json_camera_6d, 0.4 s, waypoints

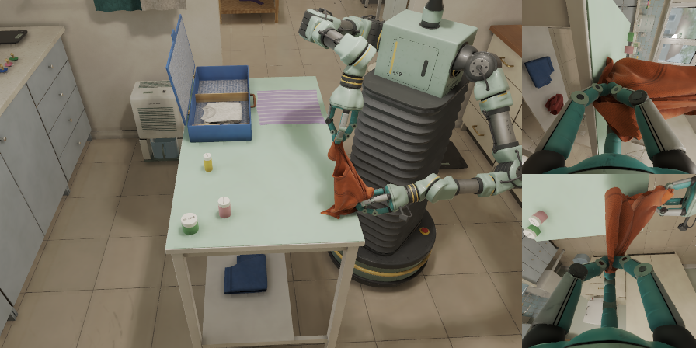R 222 -105 1210, -16 91 39, 80 35 -49, 1, tips 0 -5 147, 8 7 148, -7 6 149. L 327 103 1374, -96 24 14, -20 -26 -95, 0, tips 0 5 148, 3 -4 148, -13 7 149. Base. Camera 1855, -1 -75 -66
{"right": {"position": [0.222, -0.105, 1.210], "rotation": [0.581, -0.235, 0.779, 0.798, 0.350, -0.490], "gripper": 0.001, "thumb": [0.000, -0.005, 0.147], "index": [0.008, 0.007, 0.148], "middle": [-0.007, 0.006, 0.149]}, "left": {"position": [0.327, 0.103, 1.374], "rotation": [0.194, 0.935, -0.298, -0.198, -0.260, -0.945], "gripper": 0.000, "thumb": [0.000, 0.005, 0.148], "index": [0.003, -0.004, 0.148], "middle": [-0.013, 0.007, 0.149]}, "base": [0.000, 0.000, 0.000]}

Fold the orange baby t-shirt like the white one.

{"right": {"position": [0.227, -0.110, 1.207], "rotation": [0.582, -0.227, 0.781, 0.797, 0.352, -0.491], "gripper": 0.049, "thumb": [0.000, 0.027, 0.123], "index": [-0.030, -0.016, 0.110], "middle": [0.031, -0.018, 0.109]}, "left": {"position": [0.351, 0.104, 1.379], "rotation": [0.188, 0.936, -0.297, -0.214, -0.256, -0.943], "gripper": 0.056, "thumb": [0.000, -0.029, 0.123], "index": [-0.032, 0.019, 0.109], "middle": [0.036, 0.021, 0.106]}, "base": [0.000, 0.000, 0.000]}
